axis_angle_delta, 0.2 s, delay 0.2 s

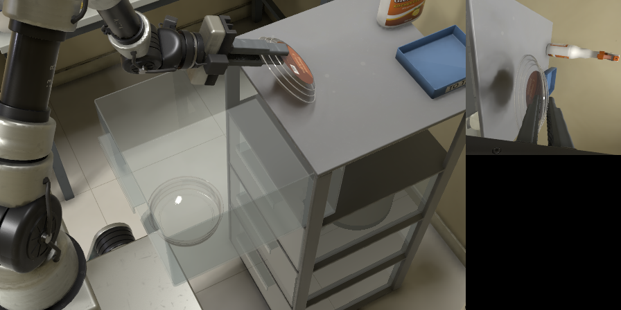R 569 214 327, 92 -16 -35, 34 -6 94, 12. Camera 87 -554 1269, 26 52 -81, 89 -46 -1

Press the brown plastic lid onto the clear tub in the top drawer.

position: -2.5 0.0 3.1; rotation: 0.11 0.28 -0.95 9.8; gripper: 0.8
